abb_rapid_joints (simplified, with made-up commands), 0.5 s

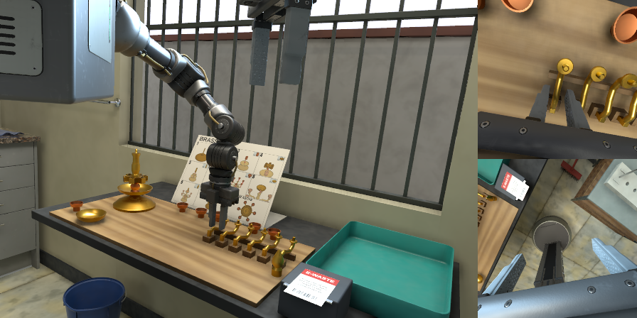R joints 122 27 -93 140 -75 27 -154, 350 -164 466, 0 0 -100, 0 -100 0, 110. L joints 66 52 -111 97 -52 -19 -5, 408 390 55, 0 0 -100, 70 -72 0, 26. Torso joints 931. Camera 215 -570 437, 24 95 -18, 97 -23 8
T_ROB_R: MoveAbsJ [122.4,27.3,-92.5,140.4,-74.6,27.5,-153.7], v10, fine, tool0;
T_ROB_R: g_MoveTo 110.0;
T_ROB_L: MoveAbsJ [66.1,52.1,-110.7,96.9,-51.7,-18.8,-4.7], v10, fine, tool0;
T_ROB_L: g_MoveTo 25.8;
Set_torso [931.2];

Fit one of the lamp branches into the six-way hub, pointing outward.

T_ROB_L: MoveAbsJ [63.4,50.5,-110.8,93.2,-48.8,-18.6,-7.0], v50, fine, tool0;
